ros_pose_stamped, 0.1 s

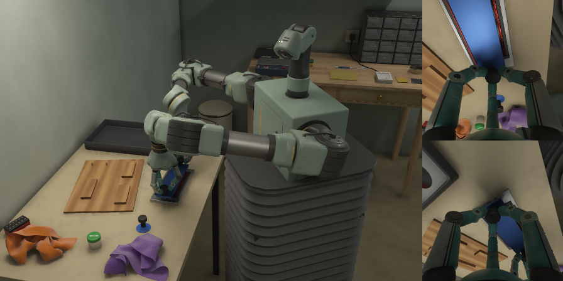R 326 -292 62, 0 0 -100, 7 100 0, 24, tips 0 -20 146, 18 10 146, -17 10 146. L 418 -138 61, 0 0 -100, -95 30 0, 24, tips 0 20 146, 16 -10 146, -18 -11 146. Base. Camera 601 1049 915, -25 -83 -49, -96 29 -2
right_pose: {position: {x: 0.3259, y: -0.2915, z: 0.0615}, orientation: {x: -0.034, y: -0.999, z: 0.001, w: 0.000}}
right_gripper: {position: 0.0236}
right_thumb: {thumb_x: 0.0000, thumb_y: -0.0197, thumb_z: 0.1460}
right_index: {index_x: 0.0178, index_y: 0.0096, index_z: 0.1465}
right_middle: {middle_x: -0.0166, middle_y: 0.0102, middle_z: 0.1459}
left_pose: {position: {x: 0.4176, y: -0.1385, z: 0.0615}, orientation: {x: -0.591, y: 0.807, z: -0.002, w: 0.000}}
left_gripper: {position: 0.0237}
left_thumb: {thumb_x: 0.0000, thumb_y: 0.0199, thumb_z: 0.1455}
left_index: {index_x: 0.0157, index_y: -0.0102, index_z: 0.1456}
left_middle: {middle_x: -0.0179, middle_y: -0.0109, middle_z: 0.1460}
base: {forward: 0.0000, left: 0.0000, turn_left: 0.000}

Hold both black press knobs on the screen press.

right_pose: {position: {x: 0.3249, y: -0.2916, z: 0.0611}, orientation: {x: -0.258, y: -0.966, z: 0.000, w: 0.001}}
right_gripper: {position: 0.0093}
right_thumb: {thumb_x: 0.0000, thumb_y: -0.0161, thumb_z: 0.1445}
right_index: {index_x: 0.0128, index_y: 0.0071, index_z: 0.1445}
right_middle: {middle_x: -0.0127, middle_y: 0.0077, middle_z: 0.1439}
left_pose: {position: {x: 0.4167, y: -0.1381, z: 0.0621}, orientation: {x: -0.394, y: 0.919, z: -0.001, w: 0.000}}
left_gripper: {position: 0.0096}
left_thumb: {thumb_x: 0.0000, thumb_y: 0.0169, thumb_z: 0.1445}
left_index: {index_x: 0.0128, index_y: -0.0077, index_z: 0.1441}
left_middle: {middle_x: -0.0134, middle_y: -0.0089, middle_z: 0.1445}
base: {forward: -0.0001, left: 0.0001, turn_left: 0.000}
